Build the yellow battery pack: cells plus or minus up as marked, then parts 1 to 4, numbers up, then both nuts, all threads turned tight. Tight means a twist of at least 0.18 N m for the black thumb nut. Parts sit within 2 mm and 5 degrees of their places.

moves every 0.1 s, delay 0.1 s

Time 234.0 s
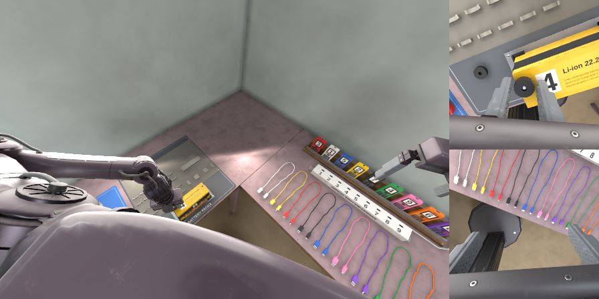C554 R608591288500600500594500465110e614505215 L447678301500600500594500535031e384567290 E520554

hold
hold
L500500499500502500493
L500500499500508500500
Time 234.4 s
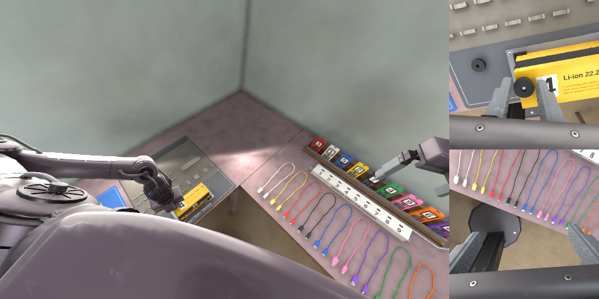C554 R608591288500600500594500465110e614505215 L447678301500600500590500543031e384567290 E520554

L500499499501526500500
L499499499501544500500
L499500499500552500500e502498504
L500500499500554500493
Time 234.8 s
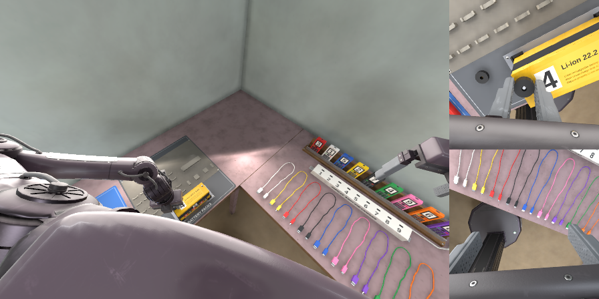C554 R608591288500600500594500465110e614505215 L447678301500600500600500506025e384566290 E520554

L500500499500554500500
L500500499500554500500
L500500499500554500500
L500500499500554500500
